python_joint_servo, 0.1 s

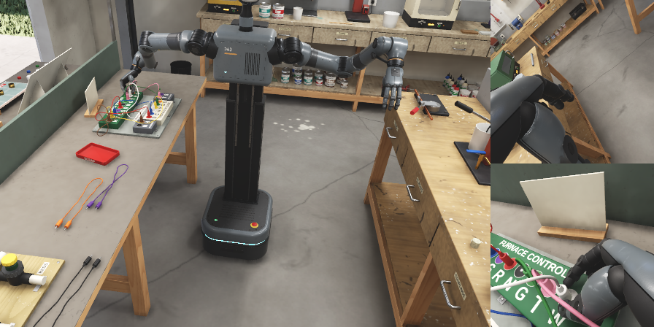R joints -27 83 -113 67 102 92 97, -102 -677 64, 62 38 -68, 32 -92 -21, 8, tips 17 29 124, 25 64 125, 6 44 74, -13 40 66. L joints -30 64 65 106 86 -92 -12, 332 635 359, 0 0 -100, -100 0 0, 96, tips 17 13 122, 29 -106 123, 6 -107 125, -18 -107 121. Torso joints 757. Base. Camera 1933 233 1057, -82 -9 -56, -14 99 5
right.servo_j([-0.474, 1.445, -1.973, 1.171, 1.777, 1.608, 1.700])
right.gripper.move(0.008)
right.move_thumb(0.017, 0.029, 0.124)
right.move_index(0.025, 0.064, 0.125)
right.move_middle(0.006, 0.044, 0.074)
right.move_ring(-0.013, 0.040, 0.066)
left.servo_j([-0.525, 1.125, 1.140, 1.856, 1.506, -1.598, -0.217])
left.gripper.move(0.096)
left.move_thumb(0.017, 0.013, 0.122)
left.move_index(0.029, -0.106, 0.123)
left.move_middle(0.006, -0.107, 0.125)
left.move_ring(-0.018, -0.107, 0.121)
torso.move(0.757)
base.move(0.000, 0.000, 0.000)

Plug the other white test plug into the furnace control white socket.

right.servo_j([-0.475, 1.475, -1.975, 1.208, 1.769, 1.620, 1.692])
right.move_thumb(0.016, 0.029, 0.124)
right.move_index(0.025, 0.063, 0.125)
